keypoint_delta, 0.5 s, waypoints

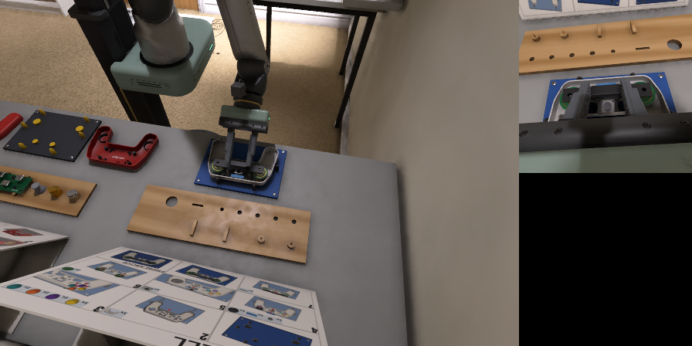R -51 554 406, -16 57 -80, -98 0 19, 39. Base. Camera 615, 0 83 55, 100 0 0

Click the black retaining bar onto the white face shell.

R500510499490499503508499499 B500500500
